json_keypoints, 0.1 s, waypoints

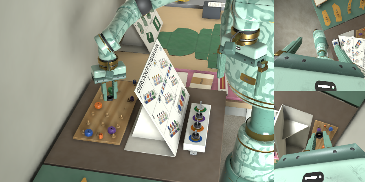R 450 -347 221, -1 -1 -100, 92 -38 0, 24. L 389 134 467, 0 0 -100, 0 -100 0, 110. Base. Camera 1264 729 1080, -56 -64 -53, -75 66 -1
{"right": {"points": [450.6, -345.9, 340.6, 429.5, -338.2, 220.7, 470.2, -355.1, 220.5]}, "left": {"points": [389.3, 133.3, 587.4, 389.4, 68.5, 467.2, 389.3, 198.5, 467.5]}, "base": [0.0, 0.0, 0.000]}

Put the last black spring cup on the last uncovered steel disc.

{"right": {"points": [467.4, -313.7, 352.4, 451.9, -306.6, 232.3, 482.5, -323.3, 232.4]}, "left": {"points": [389.2, 133.3, 587.0, 389.3, 68.5, 466.9, 389.2, 198.5, 467.1]}, "base": [0.0, -0.4, 0.001]}
